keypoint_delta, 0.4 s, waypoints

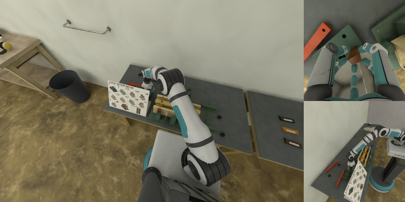R -41 848 606, 0 100 0, -30 0 -95, 48, tips 0 -32 147, 30 -10 147, 19 26 146, -19 25 147, -30 -10 147. Base. Camera 949, 0 86 50, 100 0 0

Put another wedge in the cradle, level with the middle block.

R499500500496499484506499516t500510500i491503500m494493500r506492500l509503500 B500500500
